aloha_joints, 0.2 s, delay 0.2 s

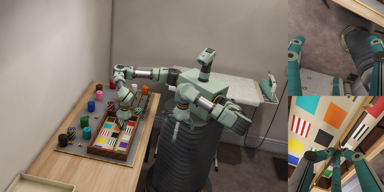R joints 88 49 -92 114 -127 104 86, 459 -229 887, 4 1 -100, -60 80 -1, 0, tips 0 -10 146, 5 4 146, -5 4 145. L joints 117 37 -86 107 -110 129 -63, 422 164 1126, 0 0 -100, 0 -100 0, 142, tips 0 82 147, 71 -41 147, -71 -41 147. Torso joints 322. Base. Camera 1335 791 2014, -60 -59 -54, -74 66 10
[2.044, 0.647, -1.495, 1.861, -1.914, 2.258, -1.100, 1.00, 0.000, 0.082, 0.147, 0.071, -0.041, 0.147, -0.071, -0.041, 0.147, 1.543, 0.849, -1.601, 1.993, -2.213, 1.820, 1.501, 0.00, 0.000, -0.010, 0.146, 0.005, 0.004, 0.146, -0.005, 0.004, 0.145, 0.322, 0.000, 0.000, 0.000]

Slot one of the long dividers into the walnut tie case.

[2.044, 0.647, -1.494, 1.862, -1.914, 2.258, -1.100, 1.00, 0.000, 0.082, 0.147, 0.071, -0.041, 0.147, -0.071, -0.041, 0.147, 1.517, 0.848, -1.605, 1.990, -2.228, 1.800, 1.511, 0.23, 0.000, 0.016, 0.128, -0.025, -0.015, 0.116, 0.025, -0.014, 0.117, 0.322, 0.000, 0.000, 0.000]
